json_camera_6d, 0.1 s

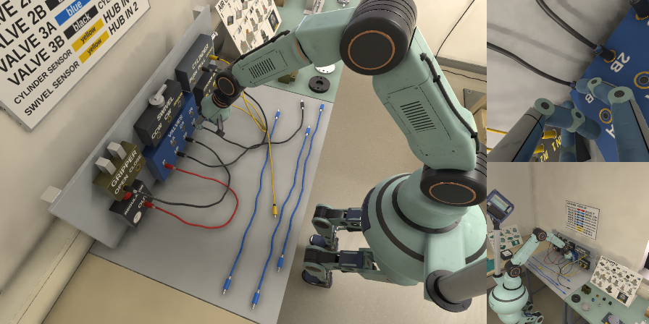R -124 -128 910, -40 34 85, -85 -49 -21, 31, tips 0 29 103, 18 10 147, -19 11 147. Base. Camera 787, 1 -51 -86
{"arm": {"position": [-0.124, -0.128, 0.910], "rotation": [-0.342, 0.807, -0.481, -0.848, -0.486, -0.211], "gripper": 0.031, "thumb": [0.000, 0.029, 0.103], "index": [0.018, 0.010, 0.147], "middle": [-0.019, 0.011, 0.147]}, "base": [0.000, 0.000, 0.000]}

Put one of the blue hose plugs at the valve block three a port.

{"arm": {"position": [-0.111, -0.144, 0.874], "rotation": [-0.407, 0.783, -0.470, -0.827, -0.534, -0.173], "gripper": 0.031, "thumb": [0.000, 0.028, 0.103], "index": [0.018, 0.010, 0.147], "middle": [-0.018, 0.011, 0.146]}, "base": [0.000, 0.000, 0.000]}
